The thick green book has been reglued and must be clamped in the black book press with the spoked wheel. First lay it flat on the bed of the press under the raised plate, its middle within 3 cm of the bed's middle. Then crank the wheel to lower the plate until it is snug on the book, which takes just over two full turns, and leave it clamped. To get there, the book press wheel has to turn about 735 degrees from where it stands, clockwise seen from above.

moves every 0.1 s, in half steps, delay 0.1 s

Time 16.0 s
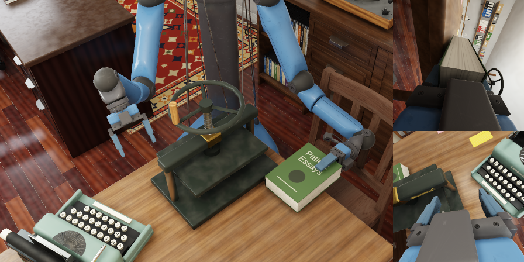C546 R426751480533577445410507457094e418764567 L565798480420503441497400499064e566783580

L417462488499508506500
L407474487499510506500
L407482487497510507500
L409486489497508507500
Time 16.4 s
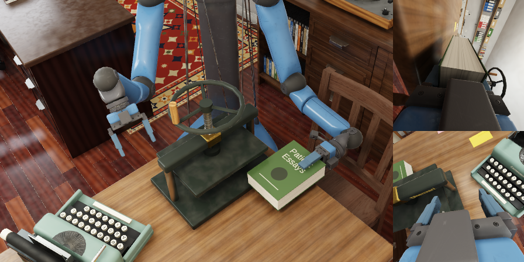C546 R426751480533577444410507457094e418764567 L547793477417503445497400499064e559785580

L409488489499508506500
L407492490499510503500
L409494489499512503500
L417496490501510504500
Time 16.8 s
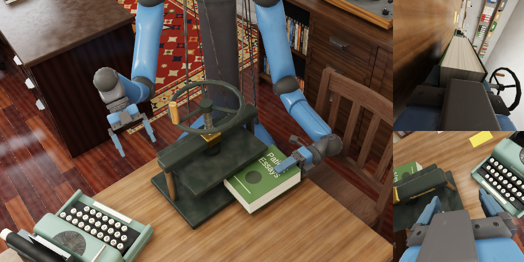C546 R426751480533577444410507457094e418764567 L526792473413505450495400499064e552785578

L430496491502508503500
L451500494
L473502499501502504500
L491504501
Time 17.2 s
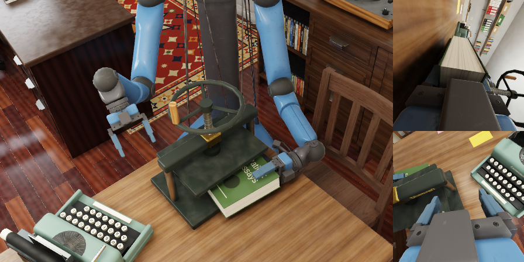C546 R425751480533576444410507457094e418764567 L513794471411507455493400498064e548785576

L499502503499502506500
L501500502
hold
hold
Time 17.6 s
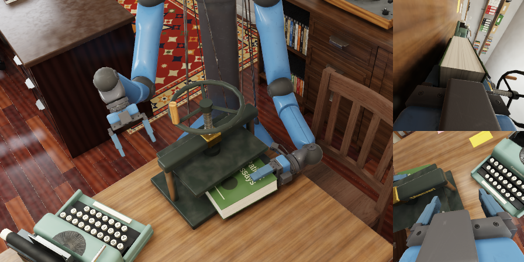C546 R426751480533576444410507457094e418764567 L512795471411505455496400498064e549784576

L499498503500500500530
hold
hold
L499498503
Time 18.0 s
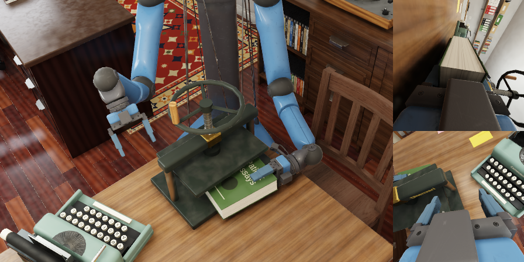C546 R426751480533576444410507457094e418764568 L512795471411504455496400498075e549784576

hold
hold
hold
L500504500
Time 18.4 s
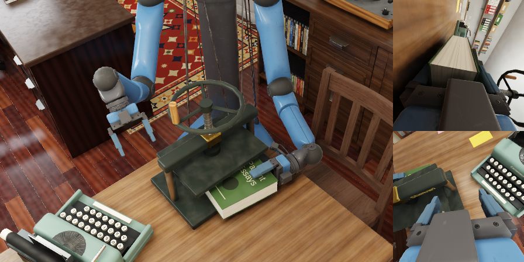C546 R426751481533576444410507457094e418764568 L512795471411505455496400498094e549784576

L502504499
L506502494
L513500487
L524500472
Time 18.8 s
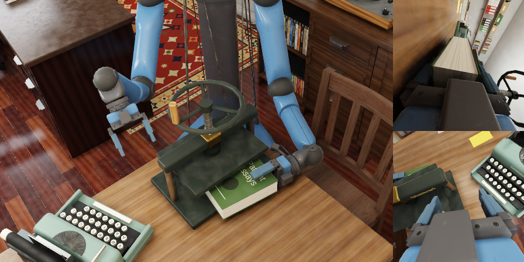C546 R426751481533576444410507457094e418764568 L513796470411505455496400498094e549783574

L536500460
L540500455
L539500457
L529500468
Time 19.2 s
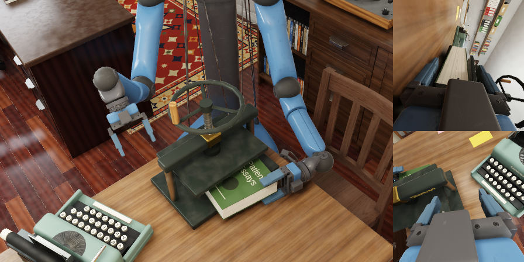C546 R426751481533576444410507457094e418764568 L521796461411504455496400498093e555774562

L518500481
L508500490
hold
hold
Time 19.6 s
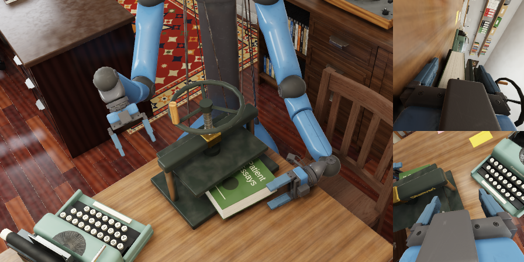C546 R426751481533576444410507457094e418764568 L524796458411505455496400498094e556770558

L500500500500500500460
L500500500500500500460
L500500500500500500460
L500500500500500500460
L500498500500500500460
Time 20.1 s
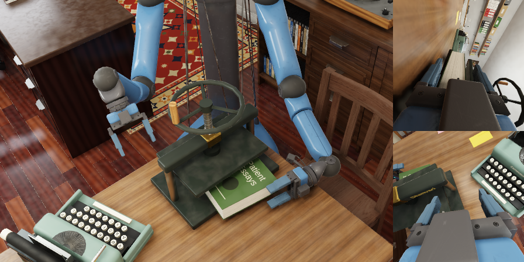C546 R426751481533576444410507457094e418764567 L524796458411505455496400498061e556770558

L500498500500500500460
L498498501500500500469
hold
hold
